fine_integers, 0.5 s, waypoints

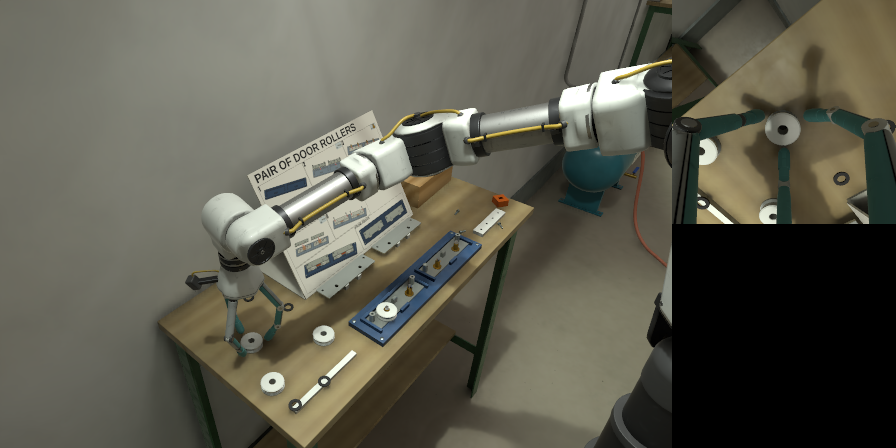R 679 -216 20, 0 0 -100, -27 -96 0, 54, tips 0 -33 200, 29 17 200, -29 17 200. Base. Camera 480 452 801, 3 -80 -60, -100 -3 -1
67889,-21621,1956,31111,-4352,16,5383,0,-3305,19985,2888,1696,19979,-2884,1683,19977,0,0,0

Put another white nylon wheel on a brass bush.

67815,-21643,1655,31112,-4346,42,5382,0,-3291,19981,2861,1694,19974,-2858,1690,19995,-8,-3,-5
